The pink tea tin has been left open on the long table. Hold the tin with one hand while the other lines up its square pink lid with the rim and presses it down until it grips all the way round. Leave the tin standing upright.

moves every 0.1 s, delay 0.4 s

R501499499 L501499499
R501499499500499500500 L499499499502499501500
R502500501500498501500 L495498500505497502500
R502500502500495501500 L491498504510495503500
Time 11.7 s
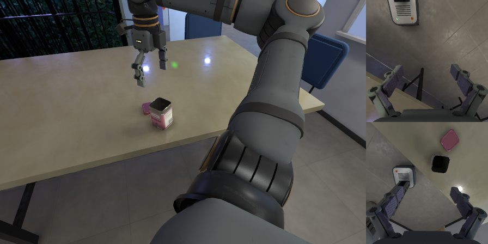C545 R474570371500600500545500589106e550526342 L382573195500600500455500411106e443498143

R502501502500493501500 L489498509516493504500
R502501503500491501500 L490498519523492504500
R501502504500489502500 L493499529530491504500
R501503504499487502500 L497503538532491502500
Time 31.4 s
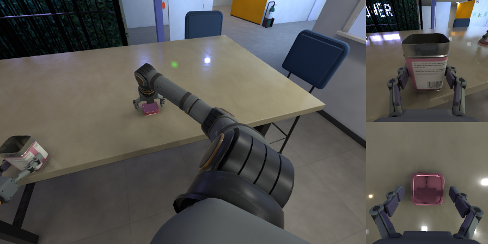C545 R457634410490594533595500531097e527595342 L362627332494514599600500506073e426598225

hold
R500494498
R499488497500499500500
R493480493500497500500
R487476487500494500500
R476473478500490500500
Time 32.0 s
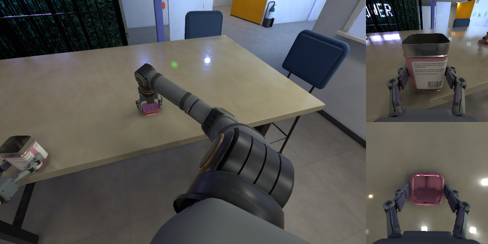C545 R457634410490594533595500531081e527595342 L362627332494514599600500506073e426598225

R466473471500485500500
R457475464500482500500
R452478460500480500500
R450479458500479500500
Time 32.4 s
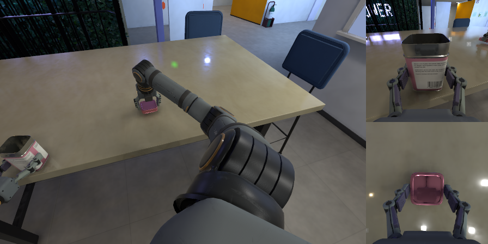C545 R455629409489594532594500534081e526594342 L362626332494514599600500506073e426598225

R449480458500479500500
R449480458500479500500
R449480458500479501500
R450480458500479501500
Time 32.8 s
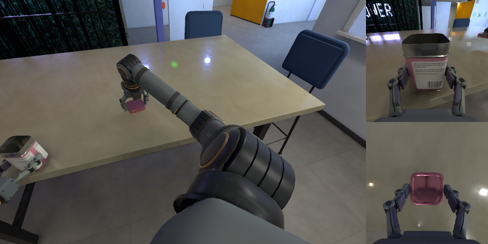C545 R442621398483594529586500552081e515598340 L362626332494514599600500506073e426598225

R450480458500478501500
R450480458500478500500
R449479458500479500500
R450480458500479500500
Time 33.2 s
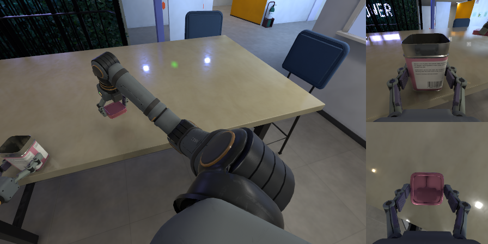C545 R424614384476594524570499571081e499602334 L362627332494514599600500506073e426598225

R450481458500479501500
R451483458500480501500
R452486459500481501500
R453491460500483501500
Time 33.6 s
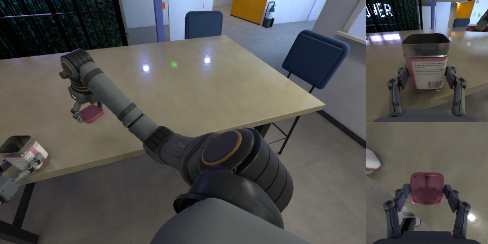C545 R407608370471594517549500587081e482600325 L362627332494514599600500506073e427598225

R455495461500484501500
R456498462500485501500
R457500463501486501500
R460501467501488501500
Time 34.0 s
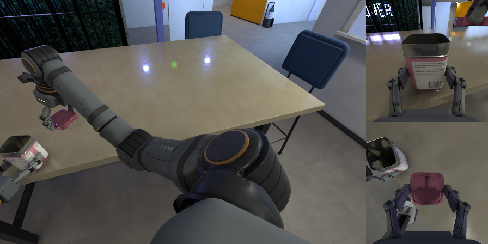C545 R390602356467594509527500596081e468593317 L362627332494514599600500506073e427598225

R466502471500490501500
R475502478500492501500 L502498498
R483502484500494501500
hold
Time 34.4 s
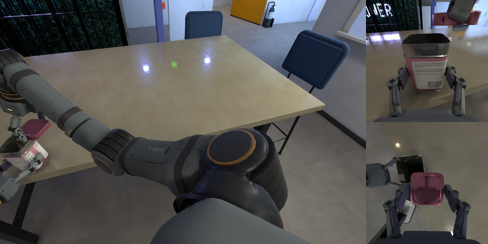C545 R374602343466594503508500600081e458585309 L362627332494514599600500506073e427598225

R497500496
R501500499
hold
hold
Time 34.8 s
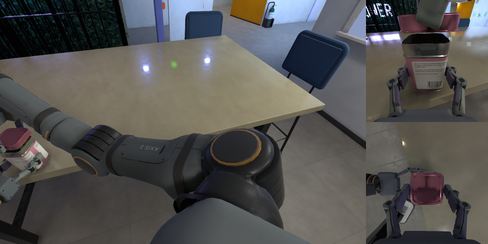C545 R364603335466594499497499600081e454578305 L362627332494514599600500506073e427598225

hold
hold
R502499500
hold
R502499500
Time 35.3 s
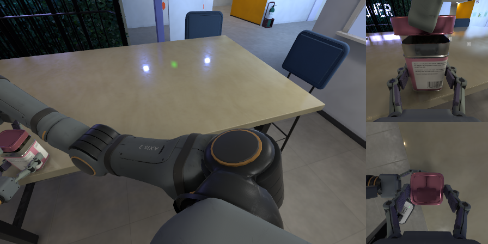C545 R362603334466594499496500600081e453577305 L362627332494514599600500506073e427598225

hold
R502499499
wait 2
R503500499
R503502500499500500500
R503504500
R502505500
R502505499
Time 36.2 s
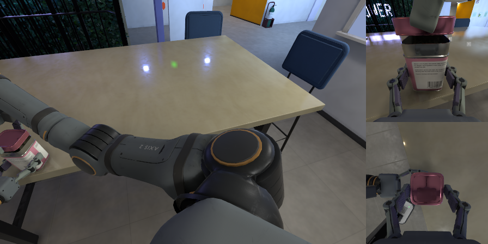C545 R363603334466594499496500600081e453577305 L362627332494514599600500506073e427598225

R501505499
R501505498
R502505498
R502505498
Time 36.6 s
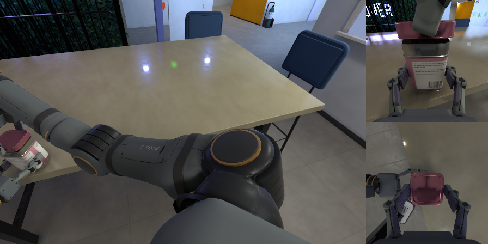C545 R363604335466594498496501600081e454578305 L362627332494514599600500506073e427598225

R502505499
R501505499
R501505499
R501505499
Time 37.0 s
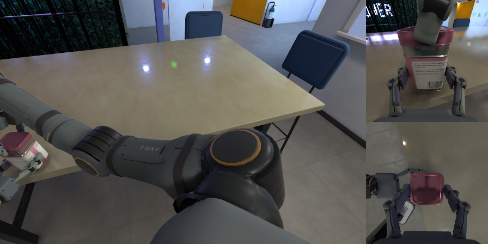C545 R363607335466594498496501600081e454579305 L362627332494514599600500506073e427598225

R502504499
R502503499
R502499499
hold
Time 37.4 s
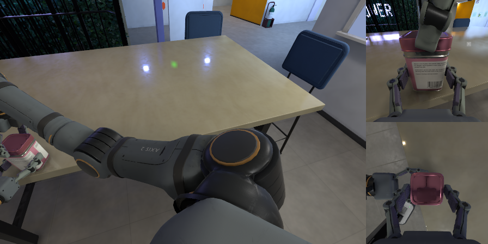C545 R363609335466594498496501600081e454580305 L362627332494514599600500506073e427598225

hold
hold
hold
hold
R502500499
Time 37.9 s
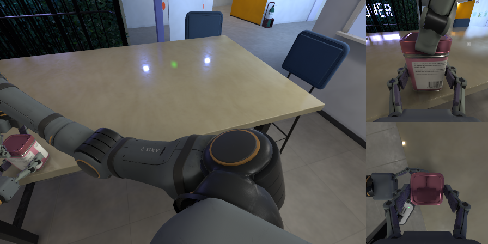C545 R363609335466594498496500600081e455580305 L362627332494514599600500506073e427598225

R502502499
R502505499
R502507499
R502510499
R502512499
R502515499
R502517499
R501514499
hold
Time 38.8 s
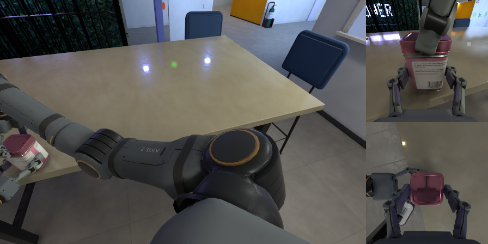C545 R363609335465594499496500600081e454581305 L362627332494514599600500506073e427598226

hold
hold
hold
R502503499
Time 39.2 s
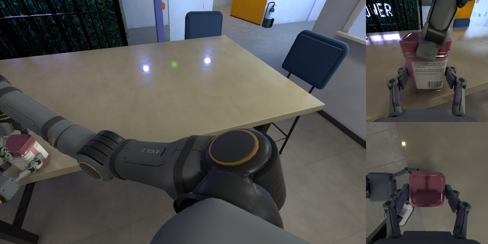C545 R363612335465594498496500600081e455582305 L362627332494514599600500506073e426598226

R502500499500500498514
R502499499
hold
hold
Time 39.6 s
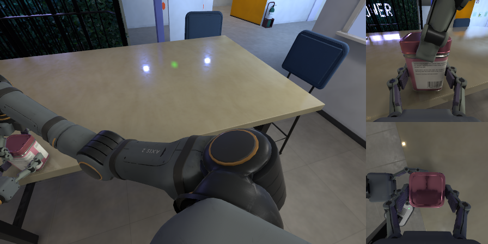C545 R362612335465593498496500600081e455582305 L362627332494514599600500506073e426598226

hold
hold
R501496498
R501486498
